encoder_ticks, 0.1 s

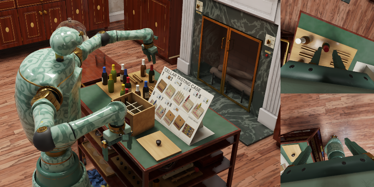R joints 125 75 -104 113 -120 120 -137, 420 -382 1040, 0 0 -100, -72 -70 0, 110. L joints 95 75 -87 57 110 -91 55, 489 683 952, 17 16 -97, 70 -71 0, 36. Torso joints 289. Base. Camera 635 -1608 2072, -8 85 -51, 100 10 0
3470,2904,860,3338,678,3411,491,110,3130,2900,1061,2701,3304,1010,2673,36,289,0,0,2048

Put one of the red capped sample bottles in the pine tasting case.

3470,2904,860,3338,678,3411,491,110,3127,2901,1061,2703,3304,1014,2672,36,289,0,0,2048
